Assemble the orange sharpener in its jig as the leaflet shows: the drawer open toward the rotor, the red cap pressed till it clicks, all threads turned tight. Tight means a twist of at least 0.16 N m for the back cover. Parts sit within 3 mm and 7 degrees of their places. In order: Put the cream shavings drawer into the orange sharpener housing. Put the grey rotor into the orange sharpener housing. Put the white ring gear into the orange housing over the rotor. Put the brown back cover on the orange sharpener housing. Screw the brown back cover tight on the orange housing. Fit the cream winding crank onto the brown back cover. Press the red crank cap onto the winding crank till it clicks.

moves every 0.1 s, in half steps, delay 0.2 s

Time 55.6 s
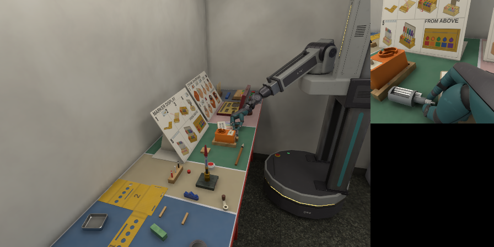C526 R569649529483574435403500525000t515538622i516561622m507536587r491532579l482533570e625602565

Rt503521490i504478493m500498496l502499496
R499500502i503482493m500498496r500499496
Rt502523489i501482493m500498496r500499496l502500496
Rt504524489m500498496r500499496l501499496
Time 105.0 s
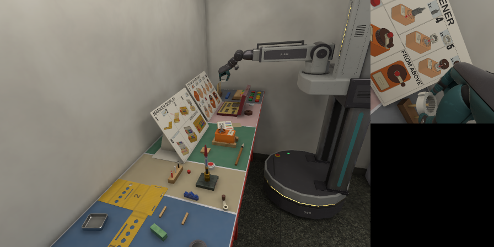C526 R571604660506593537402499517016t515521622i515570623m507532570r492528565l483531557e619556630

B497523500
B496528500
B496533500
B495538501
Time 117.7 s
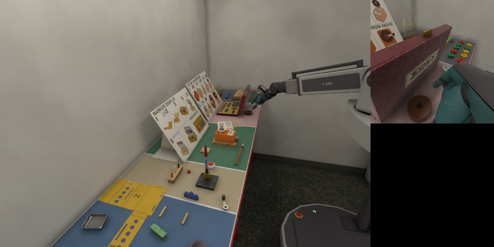C526 R609637585447584511520500598046t515503622i515592622m506536587r491531578l482532570e642590529

R482540512
R485532507
R489528505
R492518504
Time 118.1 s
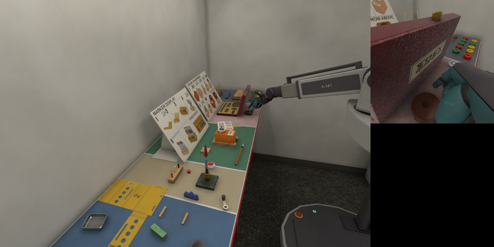C526 R606646587447584511520500598046t515503622i515592622m506536587r491531578l482532570e638597532

R494512501
R496506499
hold
hold
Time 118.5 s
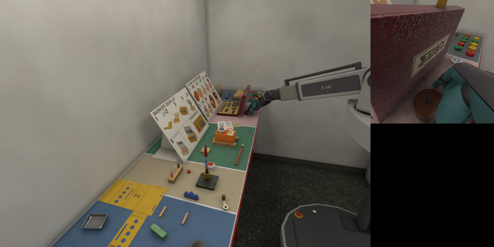C526 R605649588447584512521500598046t515503622i515592622m506536587r491531578l482532570e637599533

R499502502t500503499i500498500
Rt500507500i500495501
R499502502t500510500i500492501
Rt500510500i500492501
hold
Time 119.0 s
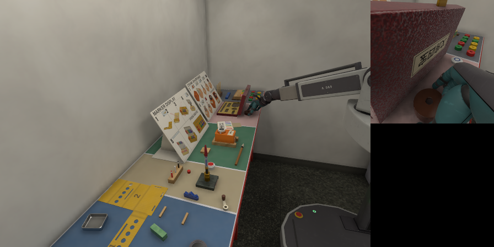C526 R605649588447584511521500598038t515509622i515587622m506536587r491531578l482532570e637600533

Rt500503500
Rt500497500i500492500m500500499r500500499
Rt501504500i501485500m500499496r500499496l501500497
Rt501513498i502480499m500498496l501499496
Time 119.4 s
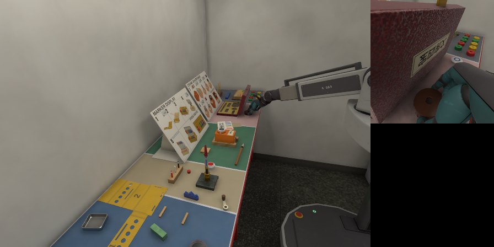C526 R605649588447584512521500598030t515514622i515582623m506536587r491531578l482532570e637600533

Rt500516498i501485499m500498496r500499496
Rt500520496i501484498m500498496r500499496l501499496
Rm500498496r500499496l501500496
Rm500499496r500499496l501500496
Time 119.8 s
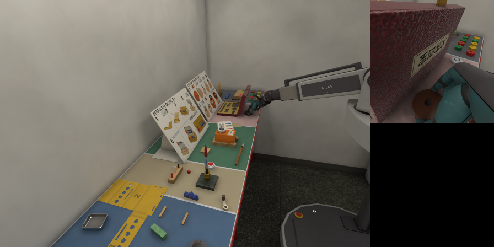C526 R605649588447584511521500598028t516513622i516577623m506534582r492530574l483531565e637600533

Rt501517497i501482498m501499496r500499496l501500496
Rt501516497m501499496r500499496l501500496
R498498499m500499496r500499496l500500497
R501486491m500499496r500499496l500500498
R500470478
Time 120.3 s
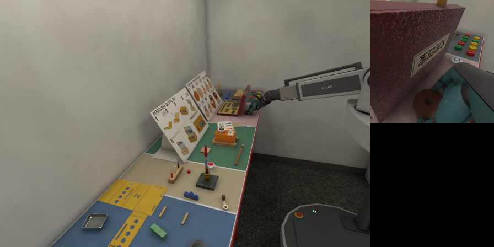C526 R605649588447584511521500598026t515514622i515578623m507532576r492529569l484531559e637599533

R493456451m500500497r500500497l500500499
R484448425500498500500
R474448408500482500500
R462454405498462499500m500501498r500501498
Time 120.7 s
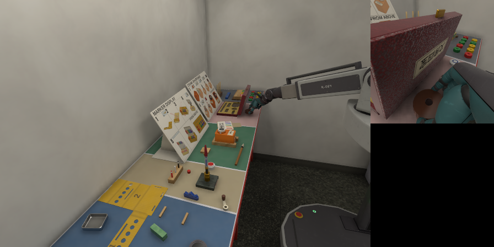C526 R604642581447584512520499598026t515514622i515578623m507531572r492528566l483531557e637592524

R454462412498444499500
R448466417500430500500
R446468423500424503500
R441468427498420503500
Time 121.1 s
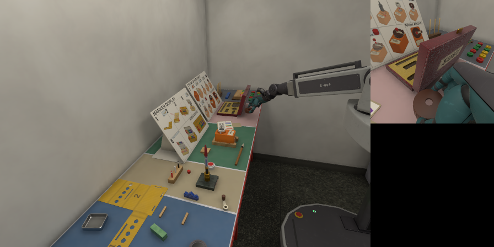C526 R596633561447585495491500600027t515514622i515578623m507532570r492529565l483531556e639584515

R439470430498418503500
R438470432498418503500
R435472433498418503500
R432474433499418502500
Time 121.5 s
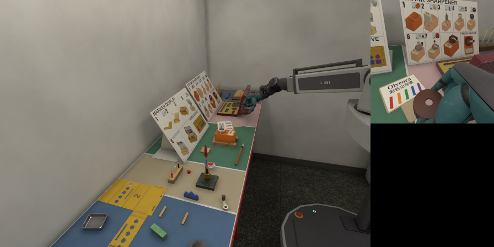C526 R584626544457584467439500579027t515514622i515578623m507532570r492529565l483531556e634579520

R428476432497420500500
R424474430496420502500
R421476428496424502500
R418476426497432500500t500516497r500500498
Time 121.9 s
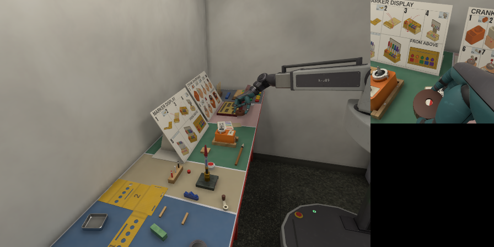C526 R573622531479584450408500539027t515514622i515578623m507532570r492529565l483531556e622576527

R413478422497452500500
R411484418497474500500
R416498424499490502500
R428516435
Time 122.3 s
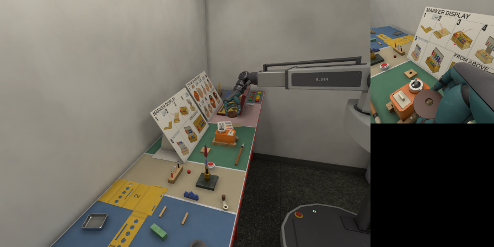C526 R554616513505583445400500491027t515514622i515578623m507532570r492529564l483531556e593572526

R451536458
R473548479
R487544494
R494530498
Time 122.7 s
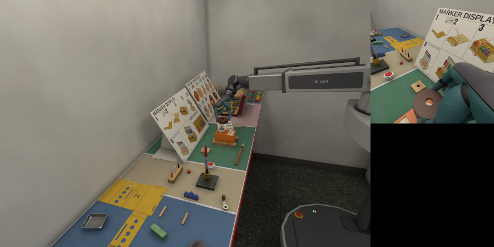C526 R542621501507583445401500488027t515514622i515578623m507532570r492529564l483531556e583578518

R497516500
hold
hold
hold
